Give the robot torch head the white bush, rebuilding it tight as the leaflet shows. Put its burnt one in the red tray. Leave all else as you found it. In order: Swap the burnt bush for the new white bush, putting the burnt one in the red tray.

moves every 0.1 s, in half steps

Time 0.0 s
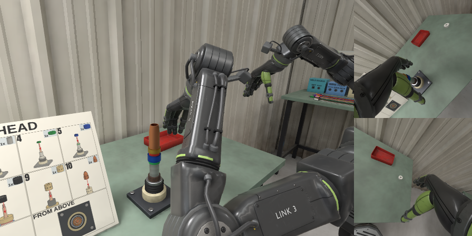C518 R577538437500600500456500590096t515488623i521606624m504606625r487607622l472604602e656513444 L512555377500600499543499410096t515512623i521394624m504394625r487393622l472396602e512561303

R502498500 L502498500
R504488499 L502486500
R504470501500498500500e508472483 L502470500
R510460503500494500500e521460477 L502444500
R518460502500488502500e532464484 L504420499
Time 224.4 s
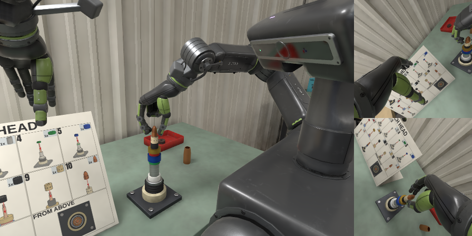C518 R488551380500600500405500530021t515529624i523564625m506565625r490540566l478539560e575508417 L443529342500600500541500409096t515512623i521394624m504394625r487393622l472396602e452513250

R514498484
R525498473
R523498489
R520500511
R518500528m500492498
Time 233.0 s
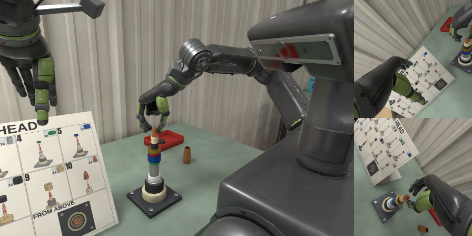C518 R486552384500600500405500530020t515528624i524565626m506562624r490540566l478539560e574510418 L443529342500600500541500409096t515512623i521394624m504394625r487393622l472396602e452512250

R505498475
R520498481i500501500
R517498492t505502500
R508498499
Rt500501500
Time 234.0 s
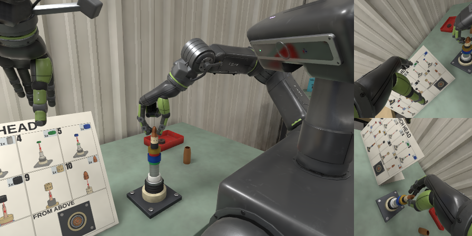C518 R488551380500600501402499520013t515532625i523561625m506560625r490540566l478539560e576511419 L443529342500600500541500409096t515512623i521394624m504394625r487393622l472396602e452513250

R502502502500468500500t500500499i500495500m500495500
R500500502498480500500i500495500m500495500
R502500502498492500500i500494500m500495500
R502498500500498500500t500502500i500499500m500499500
Rt501510498i499497498m500497498r500501498l501501499
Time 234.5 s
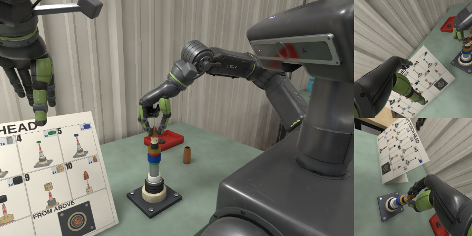C518 R488552380499600500400499504008t515532624i524555626m506555626r490540566l478539560e576515422 L443529342500600500541500409096t515512623i521394624m504394625r487393622l472396602e452513250

Rt502518495i498494497m500494496r500500497l501500497
hold
Rt501515495i499493497m500493496r500500497l501500497
Rr500500497l501501497
hold
R502498500500502500500r500500497l500500498
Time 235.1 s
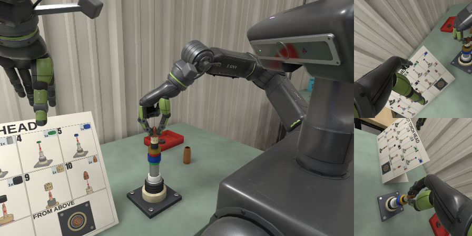C518 R488552380500600500400500504005t515535624i524555625m507555625r490540561l479540555e576515422 L443529342500600500541500409096t515512623i521394624m504394625r487393622l472396602e452513250

R502498500500514500500m499493497l500500498
R502498500500526500500
R502498500500532500500r500501497l500501498e497470478
R500496500500536500500
R502496502500536500500
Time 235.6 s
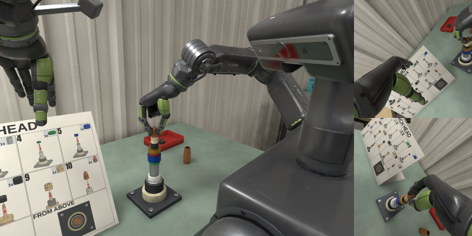C518 R488552380500600500403500523005t514535624i524554625m506556625r490540558l479540552e575510418 L443529342500600500541500409096t515512623i521394624m504394625r487393622l472396602e452513250

R502498502500536500500t504514495i499494498m499492496r500501499l500501499
R502498502500536500500t505514495
R502496502500534500500t506516495i498493498m500490495r500501499l500501499
R500496502500534502500t504518494i497492497r499501499
R500498502500536502500t504520493i497490496
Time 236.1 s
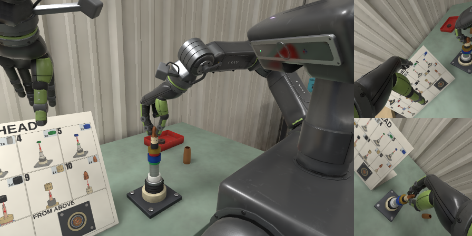C518 R488552380500600500415500553005t513535624i525555625m506555625r490542556l478541551e572504412 L443529342500600500541500409096t515512623i521394624m504394625r487393622l472396602e452513250

R500498500500536500500r500501499e484472468
R502496500500532500500t506520492
R502496500500522500500t508520493m498490495r500501500
hold
hold
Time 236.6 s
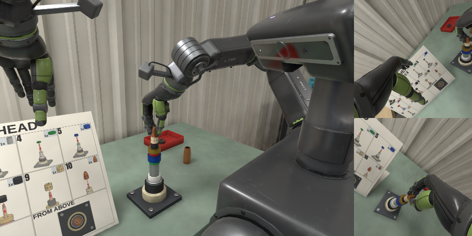C518 R488552380500600500432499574003t510537623i524554625m506554625r490543556l478542551e569499406 L443529342500600500541500409096t515512623i521394624m504394625r487393622l472396602e452513250

Rt508515495i498493497m500493496
R500496500t503506499i499497499m500498499
Rt500499500i500501500m501502500
R500494500t500497500i500503500m500504500
R502480500t500495500i500505500m500505500
R502462502t503485500i500517500m500518500r500500503l500499501
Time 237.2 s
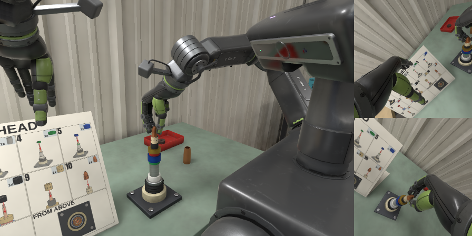C518 R488550380500600500432499574009t509533624i525557625m505557625r490543556l478542551e569499406 L443529342500600500541500409096t515512623i521394624m504394625r487393622l472396602e452513250

R505452505t505472500i501527500m500528500r500500504l501498505
R510450515i499526500m501527500r500499504l500499504
R519466536t503485500r500498506l501499506
R528488555r500499504
R536512572500498498500r500500502l501499504
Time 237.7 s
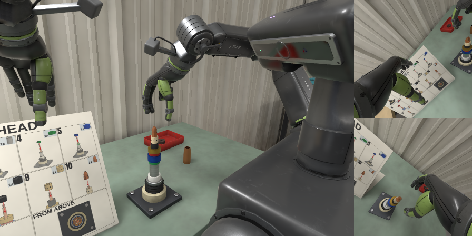C518 R491541387499600500432499573066t515506624i524587625m506587625r490541563l479539557e575499408 L443529342500600500541500409096t515512623i521394624m504394625r487393622l472396602e452512250

R541530581500494498500r500500502l500500502e559536547
R541548581500490500500r500499502e563544548
R540558575500490500500l500500501
R538562572500490500500
R536562572502488500500
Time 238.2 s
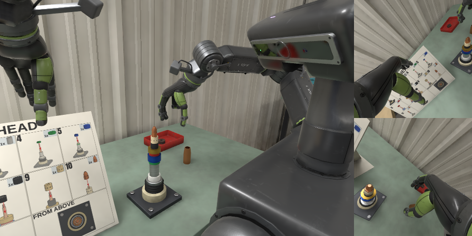C518 R500552406500600500427500569066t515506624i524587625m506588625r490541565l478539559e591512421 L443529342500600500541500409096t515512623i521394624m504394625r487393622l472396602e452513250

R536562572502488500500
R538562572500490500500
R538562570500490500500
R536560570500490500500e556552513
R533556566500490500500e549548508
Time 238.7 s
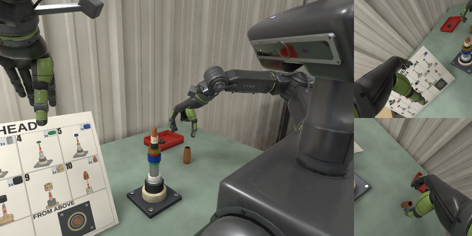C518 R510571427500600500420500560066t515506624i524587625m506588625r490540566l478539560e606528428 L443529342500600500541500409096t515512623i521394624m504394625r487393622l472396602e452513250

R530552557500490500500e541542505
R521548536
R510538517
R503522506
hold
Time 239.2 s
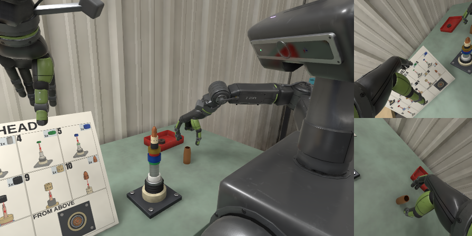C518 R515582436500600500417500556066t515506624i524587625m506588625r490540566l478539560e612535429 L443529342500600500541500409096t515512623i521394624m504394625r487393622l472396602e452513250

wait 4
R500498498
hold
R500498498
hold
hold
R502514498t500506500i500495500m500495500
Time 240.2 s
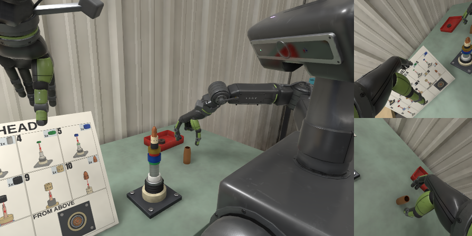C518 R514582436500600500417500556066t515506624i524587625m506588625r490540566l478539560e612535429 L443529342500600500541500409096t515512623i521394624m504394625r487393622l472396602e452513250

R502530498
R502542500500498500500t500506500i500495500m500495500
R502546500t500505500i500495500m500495500
R502548498t500505500i500495500m500495500
R502546498i500495500m500495500
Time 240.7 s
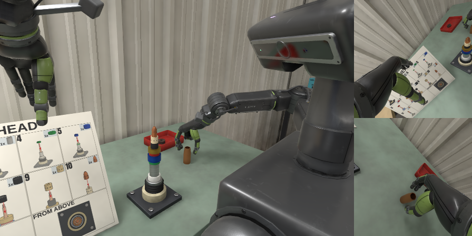C518 R515593436500600500417500556051t515514624i524579625m506580625r490540566l478539560e612539430 L443529342500600500541500409096t515512623i521394624m504394625r487393622l472396602e452513250

R500538500t500504500i500495500m500495500
R500528500t500504500i500495500m500496500e498506502
R502516498t500504500i500495500m500496500e498500500
Rt500504500i500495500m500496500
Rt500504500i500495500m500496500
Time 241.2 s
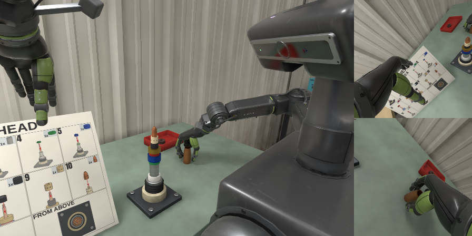C518 R515599435500600500417500556038t515520624i524572625m506573625r490540566l478539560e611541430 L443529342500600500541500409096t515512623i521394624m504394625r487393622l472396602e452513250

Ri500495500m500496500
Rt500503500i500495500m500496500
R500498500t500504500i500495500m500496500
Rt500504500i500495500m500496500
Rt500504500i500499500m500496500
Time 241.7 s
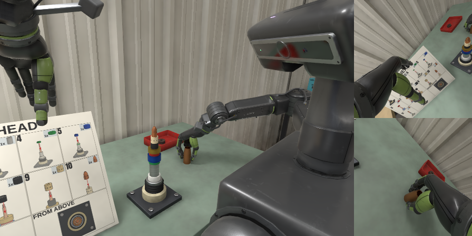C518 R515599436500600500417500556027t515524624i524565626m506568625r490540566l478539560e611541430 L443529342500600500541500409096t515512623i521394624m504394625r487393622l472396602e452513250

Rt500504500i500501500m500496500
Rt500499500m500496500
Rt500505499i499495499m500498499l500500499
Rt501512497i499492498m500495498r500500497l501500497
Rt501510498i499494499m500497499
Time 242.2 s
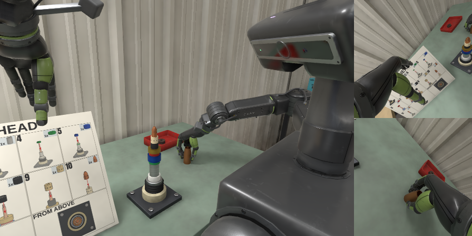C518 R515599435500600500417500556023t515526624i524563625m506565625r490540564l479539558e611541430 L443529342500600500541500409096t515512623i521394624m504394625r487393622l472396602e452513250

Rt501511497m500496498r500500497
Rt501512497i499494498r500500497l501501497
Rt501513497i499493498m500494498
Ri499492498r500500497
Rt501513497r500501497l500500498
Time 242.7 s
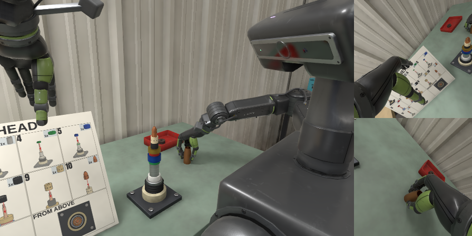C518 R515599435500600500417500556023t515527624i524563625m506565625r490540560l479540555e611541430 L443529342500600500541500409096t515512623i521394624m504394625r487393622l472396602e452513250

Rt501514497l500500498
R500490500t501520494i498490497m499491497r500501498l500500498
R500472500t502527491i498486495m499488495r500501498l500501498
R497450496t503528490m499487494
R494432487500498500500t503529490i498484495m500486494
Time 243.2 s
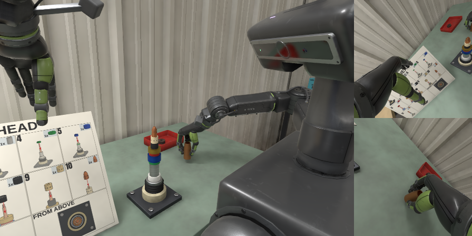C518 R514592435500600500417500556021t515528624i524562625m506565625r490542557l479541551e611539430 L443529342500600500541500409096t515512623i521394624m504394625r487393622l472396602e452513250

R486422472500494500500t504531488i497484494m500484493r499501499l500501499
R478420455500490500500e481460494
R472422445500488500500t504532487e473456494
R472420439500488500500e467454492
R472420439500488500500e464454491
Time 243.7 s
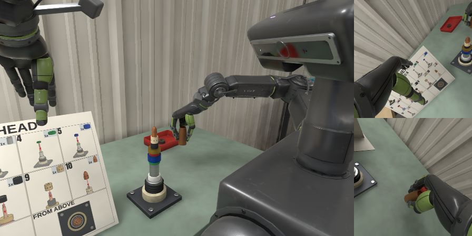C518 R508572422500600500412500547020t515528624i524562625m506565625r490543556l478542551e606529428 L443529342500600500541500409096t515512623i521394624m504394625r487393622l472396602e452512250

R472420439500488500500e464452487
R470420439500488500500
R470420439500488500500
R472420439500488500500i498488496m499482492
R472420439498488500500
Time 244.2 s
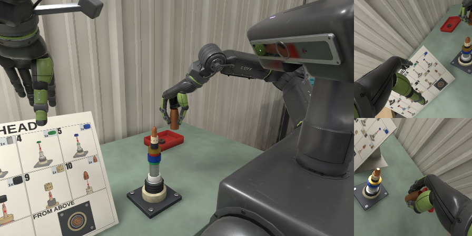C518 R500551405500600501407500537018t516529624i524559625m506565625r490543556l478542551e595517424 L443529342500600500541500409096t515512623i521394624m504394625r487393622l472396602e452513250

R470424439498488500500
R469432437500488502500e458456469
R471446435500492502500e459458467
R471466435500496500500e458464471
R472484439500498500500e458472473
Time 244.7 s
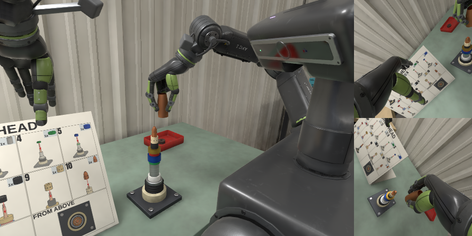C518 R492537388500600501405500530018t516529624i524559625m506565625r490543556l478542551e584506416 L443529342500600500541500409096t515512623i521394624m504394625r487393622l472396602e452513250

R474494445e462478475
R480504456e471486482
R488516473e483494492
R496526488
R502528498t502530488i497487495
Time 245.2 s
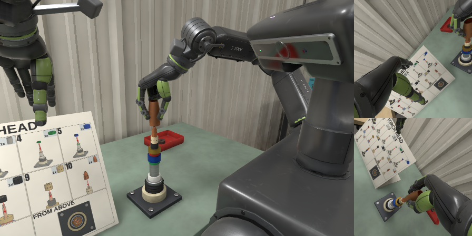C518 R488541380500600501405500530018t516529624i524559625m506565625r490543556l478542551e577503413 L443529342500600500541500409096t515512623i521394624m504394625r487393622l472396602e452513250

R504520499
R504510501
hold
R502498500
hold
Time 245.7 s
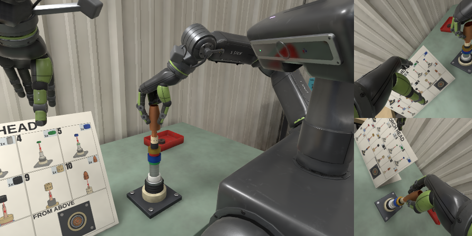C518 R488544380500600501405500530018t516529624i524559625m506565625r490543556l478542551e577504413 L443529342500600500541500409096t515512623i521394624m504394625r487393622l472396602e452513250

R502498498498500502500
R503498496499500506500
R503500494499502508500
R501502496
R502508500
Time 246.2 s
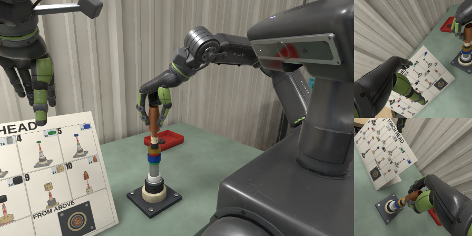C518 R488544379496600500405496531018t516529624i524559625m506565625r490543556l478542551e578504414 L443529342500600500541500409096t515512623i521394624m504394625r487393622l472396602e452513250

R502510502
R502508502
R502506500
R504508499
R504508499
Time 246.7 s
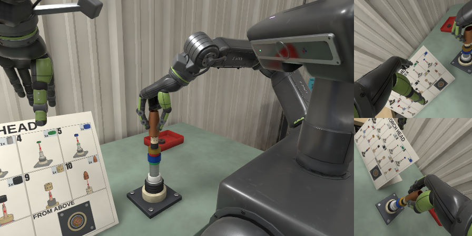C518 R488548378496600500405496531018t516529624i524559625m506565625r490543556l478542551e577505414 L443529342500600500541500409096t515512623i521394624m504394625r487393622l472396602e452513250

R502508502
R502508502
R502508502t501530488i497488495m500481491
R502508502
R502506500
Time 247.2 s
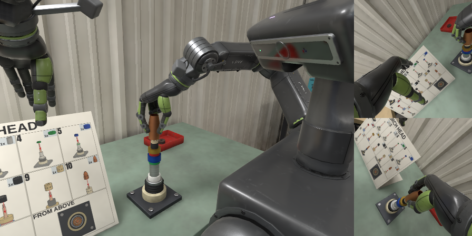C518 R488550379496600500405496531018t515529624i524559625m507565625r490543556l478542551e577506415 L443529342500600500541500409096t515512623i521394624m504394625r487393622l472396602e452513250

hold
hold
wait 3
R504498501
hold
R504498501
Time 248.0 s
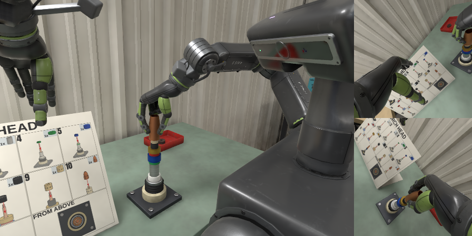C518 R488551379496600500405496531018t514529624i524559625m507565625r490543556l478542551e577506415 L443529342500600500541500409096t515512623i521394624m504394625r487393622l472396602e452513250

hold
hold
hold
R502500500
R502502500
R502506500
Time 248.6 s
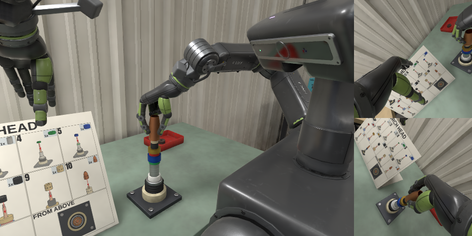C518 R488551379496600500405496531018t514529624i524559625m507565625r490543556l478542551e577506415 L443529342500600500541500409096t515512623i521394624m504394625r487393622l472396602e452513250

R504510501
R504512501t504530488i498489496
R502512502
R502512502
R502512502e502498498
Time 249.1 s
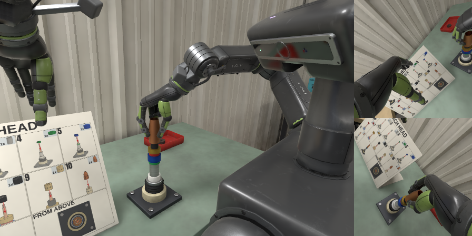C518 R488553378496600500405496531018t515529624i524559625m507565625r490543556l478542551e577507416 L443529342500600500541500409096t515512623i521394624m504394625r487393622l472396602e452513250

R504514501
R504516501
R502520502
R502522502
R503524504
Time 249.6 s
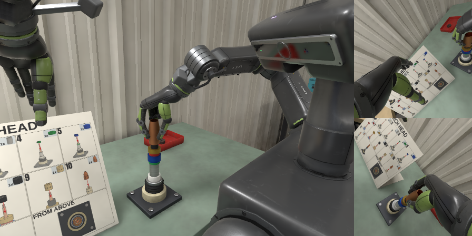C518 R488554378495600500405495531018t516529624i524559625m507565625r490543556l478542551e577506415 L443529341500600500541500409096t515512623i521394624m504394625r487393622l472396602e452513250

R504526503
R504526503
R504524503
R504522503i498491497m498481491
R504522503
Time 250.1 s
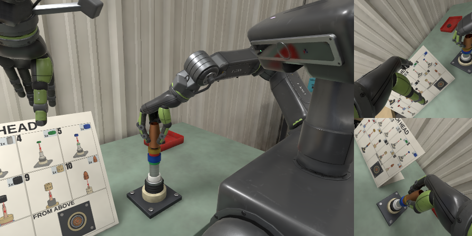C518 R488557378495600500405495531018t516529624i524558624m507565625r490543556l478542551e577507416 L443529342500600500541500409096t515512623i521394624m504394625r487393622l472396602e452513250

R502522502
R503520504
R504518503
hold
Rt500529488
hold
R504512503
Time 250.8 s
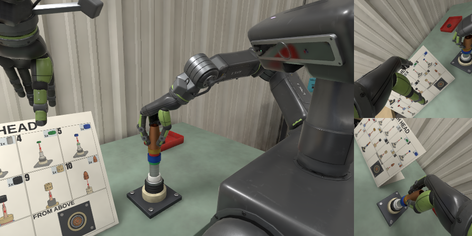C518 R488558378495600500405495531017t517530624i523558625m505565624r490543556l478542551e577508417 L443529341500600500541500409096t515512623i521394624m504394625r487393622l472396602e452513250

R504506503
R503502504
R503496504t499529488
R504494503
R504494503
